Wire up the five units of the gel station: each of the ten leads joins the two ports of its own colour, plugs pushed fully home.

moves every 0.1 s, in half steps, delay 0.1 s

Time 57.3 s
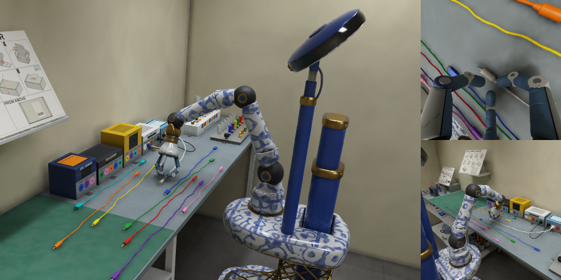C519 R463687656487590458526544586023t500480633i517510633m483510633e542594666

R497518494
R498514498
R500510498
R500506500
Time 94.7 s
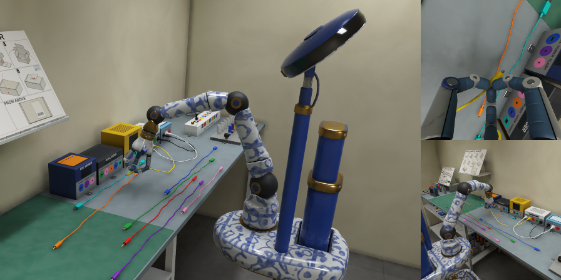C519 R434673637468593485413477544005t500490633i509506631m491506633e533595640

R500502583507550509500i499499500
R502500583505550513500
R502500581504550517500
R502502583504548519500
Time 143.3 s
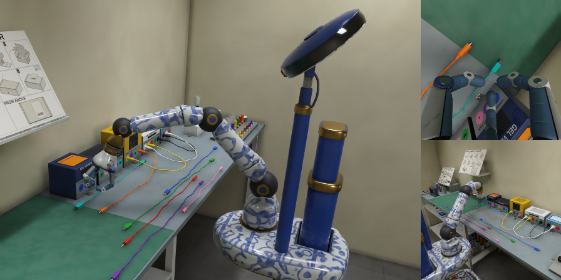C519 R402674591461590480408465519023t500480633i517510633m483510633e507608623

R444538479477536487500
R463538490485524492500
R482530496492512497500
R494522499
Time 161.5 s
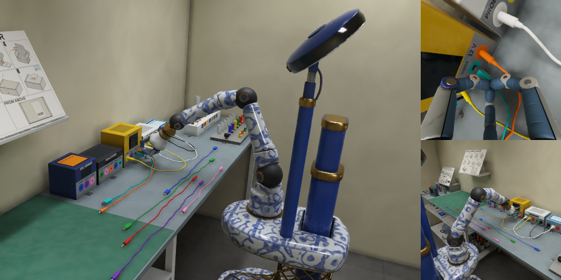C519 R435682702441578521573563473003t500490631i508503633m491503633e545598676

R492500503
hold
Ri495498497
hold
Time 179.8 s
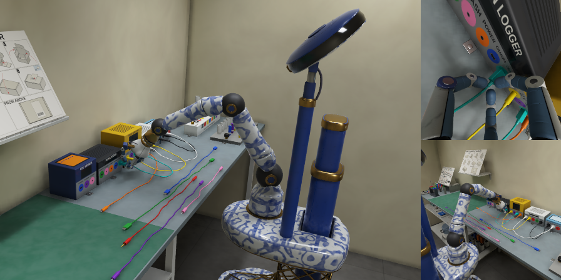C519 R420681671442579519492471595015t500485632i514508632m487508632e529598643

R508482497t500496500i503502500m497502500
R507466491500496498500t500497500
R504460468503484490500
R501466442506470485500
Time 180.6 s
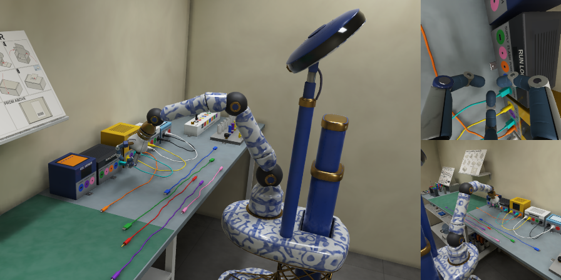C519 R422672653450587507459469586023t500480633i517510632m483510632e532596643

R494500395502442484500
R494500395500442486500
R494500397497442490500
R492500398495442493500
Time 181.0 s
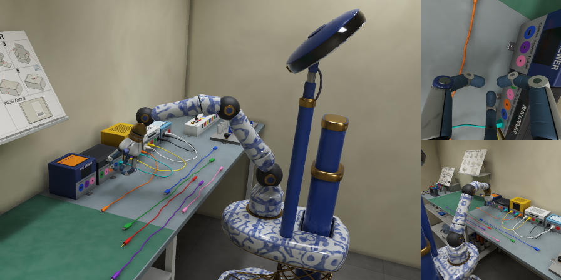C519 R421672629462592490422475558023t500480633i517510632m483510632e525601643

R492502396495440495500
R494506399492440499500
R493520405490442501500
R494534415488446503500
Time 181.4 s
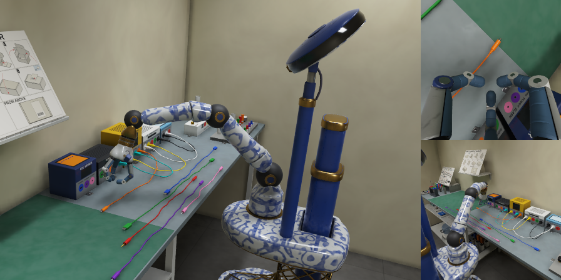C519 R419673603477592470403480513023t500480633i517510632m483510632e515609641

R495546437490458503500
R496546463494474503500e473534507
R498536484496488503500
R500526496
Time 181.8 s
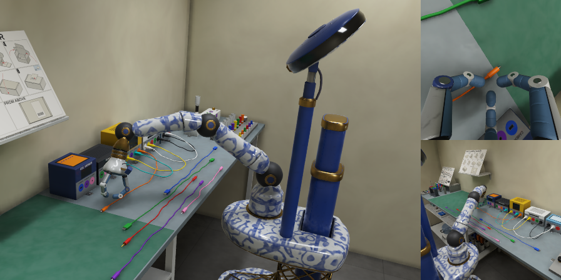C519 R419683590485590459403478487023t500480633i517510632m483510632e506620640

R502514500
R500506502
hold
R500500500
hold
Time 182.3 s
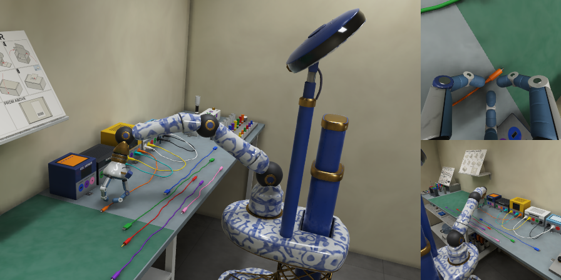C519 R419686590485590458404477487023t500480633i517510632m483510632e505620641

hold
R497508494
R493516489502500498500
R493522489
R497522492
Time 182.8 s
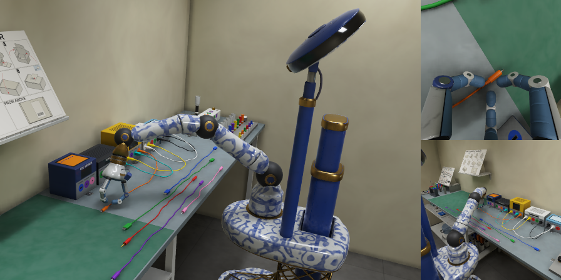C519 R418688589485590459403478486023t500480633i517510632m483510632e504622640

R498516498500502500500
R498510500
R500504500
hold
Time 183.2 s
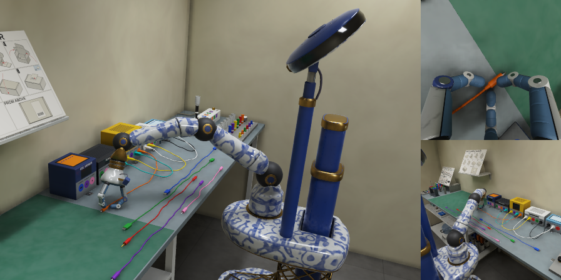C519 R417691588485590459403479487023t500480632i517510632m483510632e503624639

hold
Rt500503500i498499500m502499500
Rt500505500i496498500m504498500
Rt500505500
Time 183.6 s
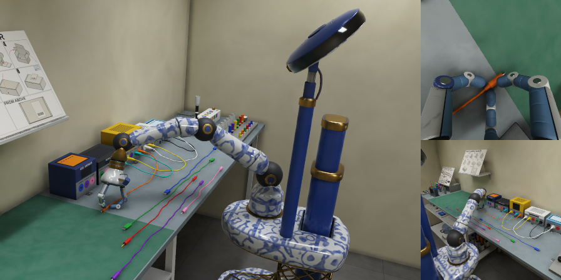C519 R417691588485590459403479487021t500482632i516509632m484509632e503624639

Rt500504500i496498500m504497500
Rt500504500i496498500m504497500
R500502500t500504500i496498500m504497500
Rt500503500i496498500m504498500
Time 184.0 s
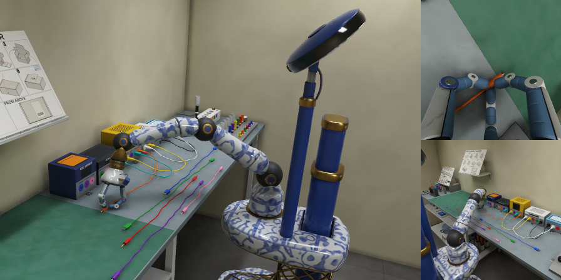C519 R417691588485590459403478487010t500488632i512507632m489506632e503624639

Ri497498501m500501500
Rt500501499i499499500m503498498
Rt500502498i499499499m504497496
Rt500503498i499499500m505496497
R500498500
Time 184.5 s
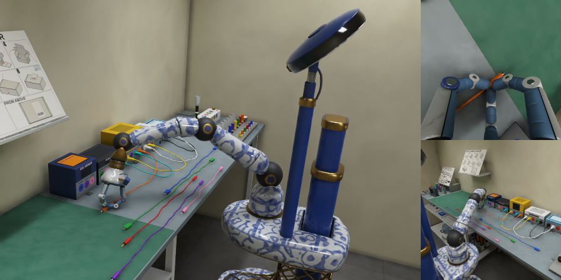C519 R417691588485590459403478487006t500489632i509505630m490506633e503624639

R500490500i500500501
R500484500i501501502m503497497
R500482500
R500480500t500502498m502497498
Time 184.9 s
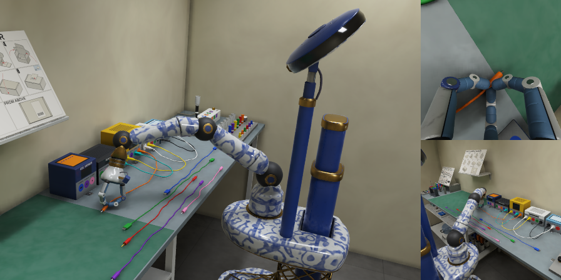C519 R417689588485590459403478487005t500489633i509506631m491506633e503623639

R502478500
R502478500
R500480500
R500488500
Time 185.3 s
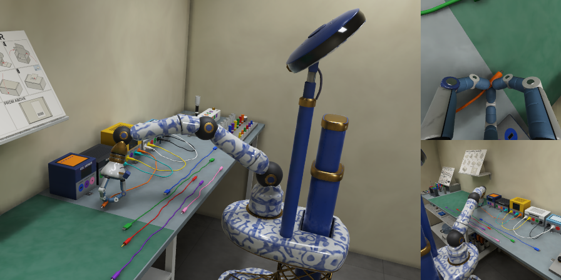C519 R418684588485590459403478487006t500489632i510506632m491505633e504622638

R500494500
hold
hold
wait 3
R500484500502510498500
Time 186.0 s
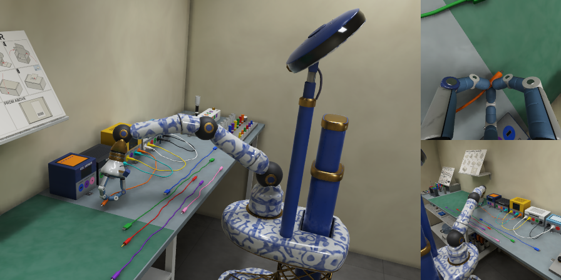C519 R417683588485590459403479487006t500489632i510506632m491505633e504622638

R501468506504522498500
R505462525508534499500
R507466545508544499500
R507474557508546499500i500499499
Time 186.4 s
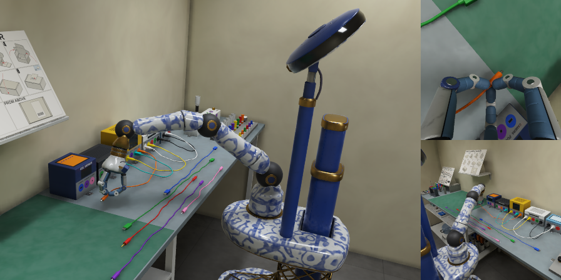C519 R418678590480592465402480502006t500489632i510506632m491505633e508617637

R506482565508546501500t500503498i499499499m502497498
R506490567506546503500
R508496567505546505500m502496498
R508498567503546506500
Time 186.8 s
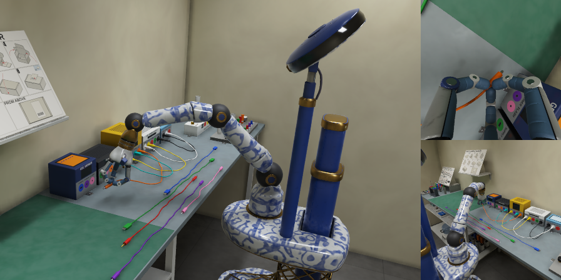C519 R419674603470593477408478531006t500489632i510505631m491505633e517607638

R508500567503546506500i498499499m504498497
R506500569501546508500
R506500569501546512500
R508500569498546514500
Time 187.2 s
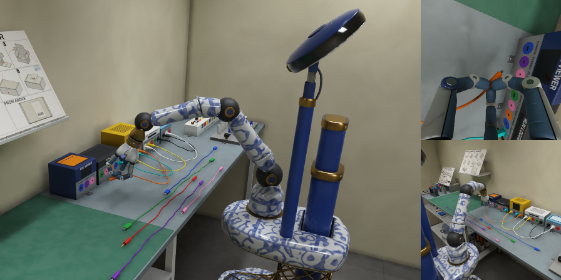C519 R420673620459591493429473564005t500489632i509505631m491506633e525601638

R508500569498544514500
R506502569496544516500
R506506567496544518500
R506510567496542520500
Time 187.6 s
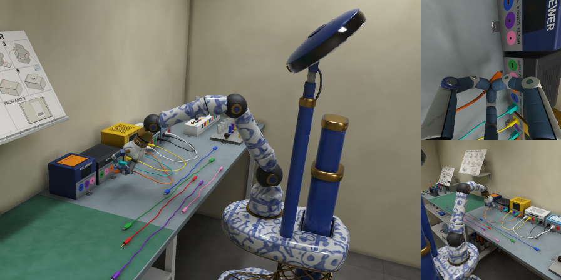C519 R421674637449586507458468585004t500489632i508505631m491506633e531596637

R504518565494540519500
R492526551494530515500
R480530536497518510500
R479526522t500502499m503498498
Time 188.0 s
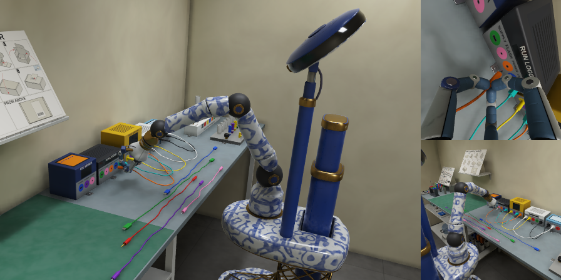C519 R421677650441578519489469594004t500489632i508505630m491506633e533596634

R485518508
R492510503i500500501
R496504502
hold
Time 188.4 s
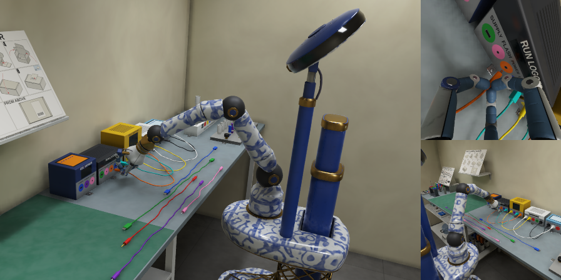C519 R418682653440578521492469595004t500489632i508505631m491506633e529598634

hold
hold
hold
hold
R498498502503502506500
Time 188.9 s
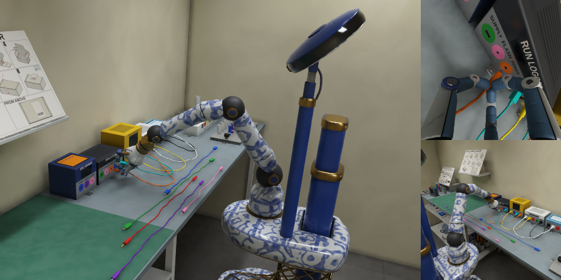C519 R417682654440577521492468595005t500489632i509505631m491506633e528599634

R496498502505504513500
R496498498503502510500
R496498500503502506500i499500499m502498498
R494500501502502504500
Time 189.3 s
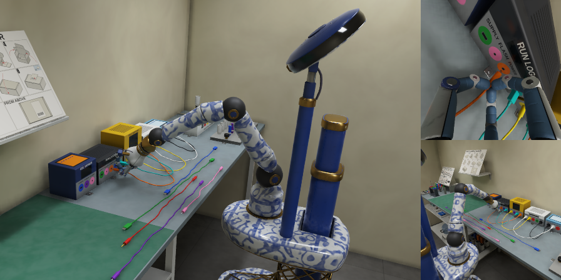C519 R416681654436573524496466594005t500489632i509505631m491506633e529599630

R492500501
R491500505
R494500503
R496498502
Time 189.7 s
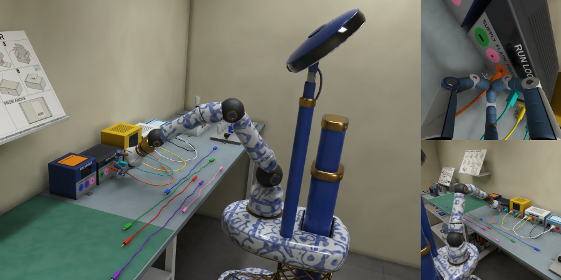C519 R415681654435572525497465594004t500489632i508505630m491506633e528600629

hold
Rm503498498
Ri499499500m504497498
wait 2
R494500503
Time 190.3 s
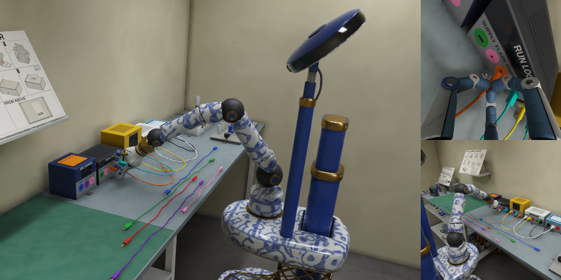C519 R415681654435572525497465594004t500489632i508505631m491506633e528600630

R492500503
R494500503
hold
hold
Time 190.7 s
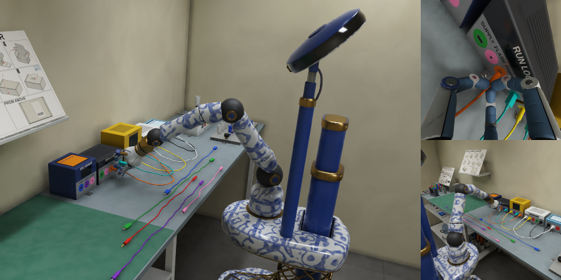C519 R414681654435572525497465594004t500489633i507504630m491505633e527600630

R489500505t500505497i498498498m507497496
R483500506t500512492i489494491m515492488
R479500508t500519485i481489481m524488477
R477500509t500522481i480489478m527485470
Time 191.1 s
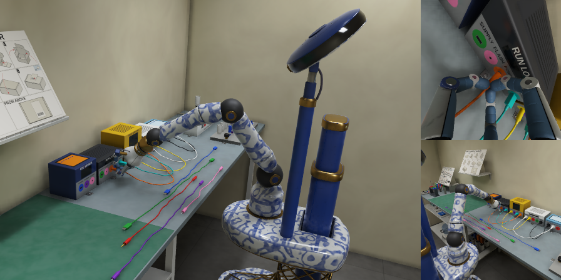C519 R413681655435572525497465594002t500489632i505503628m490505632e527600630

R481502508t500522482i482489480m527484471
Ri482489480
hold
hold
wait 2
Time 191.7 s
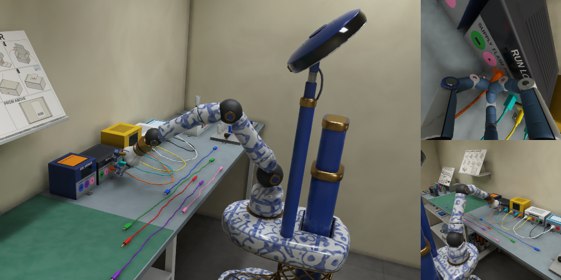C519 R413681655435572524497465594001t500489632i503502627m491506632e526601630

hold
R493500505t500520485i484491484m525485475
R502500502t500519486i486492486m524486477
R502500502t500514490i491494491m518489484
Rt500504497i501500500m507495494
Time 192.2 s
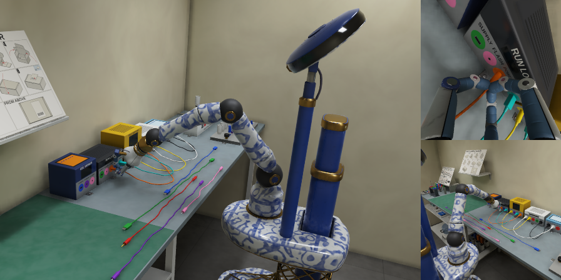C519 R413681655435572524497465594000t500490632i503502628m491506633e526600630

Rt500496500i508504504m497500499
Ri509505504m496501500
R500498500t500495501m495502501
R502500498i505503502m497502501
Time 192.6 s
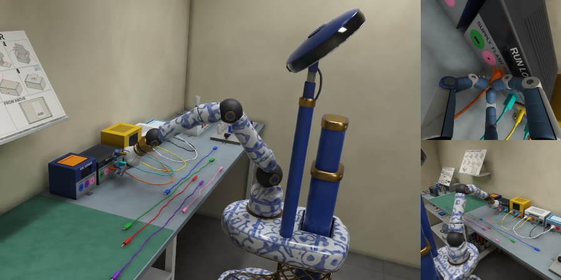C519 R413681655435572525497465594009t500487632i510506631m489506632e526600630

R504500498
R506500499t500498500i502501501m498501500
R508500497
R508496497t500498500i502501500m498501500
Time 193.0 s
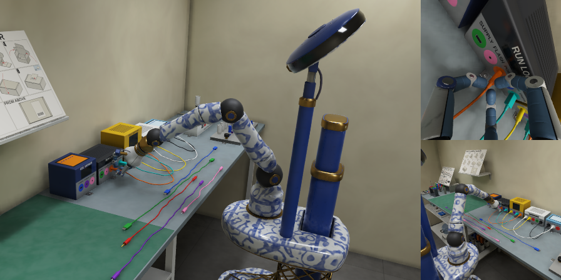C519 R414681655435572525497465594016t500484633i514508633m486508633e527600630

R508480497t500497500i503502500m497502500
R513466495502496498500
R529462491505484489500i502501500m498501500
R546466487506472481500
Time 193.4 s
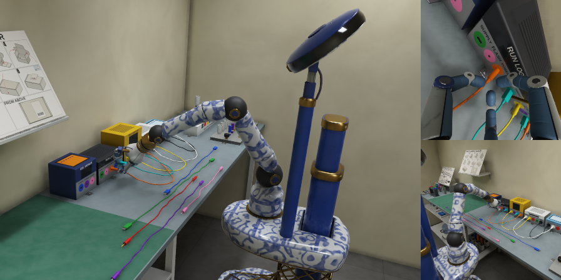C519 R416677654435572524496465593022t500481633i516509633m484510633e530598630

R558474483509460475500
R567484478509450473500
R573492477507446473500
R575496477507444475500
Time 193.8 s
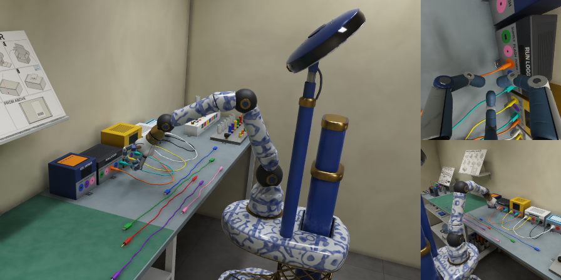C519 R430672649444583509458463583023t500481633i517510633m483510633e540592640

R573498477505442476500
R573500479501442478500
R573500479498440482500
R573500477498440486500
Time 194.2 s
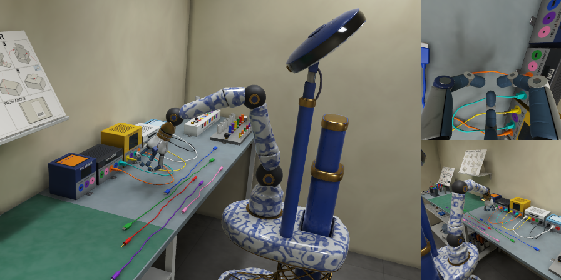C519 R447672643458590491422470555023t500481633i517510633m483510633e549588645

R571504478495440489500
R569512478491440491500
R567524480489440493500
R561534481488442497500
